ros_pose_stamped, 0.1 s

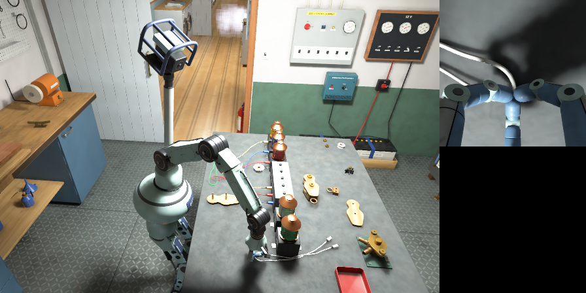R 450 -363 15, 1 0 -100, -100 -1 -1, 2, tips 0 -8 134, 9 6 134, -8 5 134. Base. Camera 352 -1206 1196, -7 82 -57, 100 9 1
pose: {position: {x: 0.4502, y: -0.3635, z: 0.0153}, orientation: {x: -0.710, y: 0.704, z: -0.003, w: 0.003}}
gripper: {position: 0.0024}
thumb: {thumb_x: 0.0000, thumb_y: -0.0081, thumb_z: 0.1338}
index: {index_x: 0.0088, index_y: 0.0056, index_z: 0.1338}
middle: {middle_x: -0.0078, middle_y: 0.0048, middle_z: 0.1339}
base: {forward: 0.0000, left: 0.0000, turn_left: 0.000}

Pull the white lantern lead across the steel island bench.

pose: {position: {x: 0.4512, y: -0.3747, z: 0.0473}, orientation: {x: -0.716, y: 0.698, z: -0.008, w: 0.001}}
gripper: {position: 0.0001}
thumb: {thumb_x: 0.0000, thumb_y: -0.0013, thumb_z: 0.1291}
index: {index_x: -0.0010, index_y: -0.0001, index_z: 0.1270}
middle: {middle_x: 0.0011, middle_y: -0.0011, middle_z: 0.1271}
base: {forward: -0.0001, left: 0.0000, turn_left: 0.000}
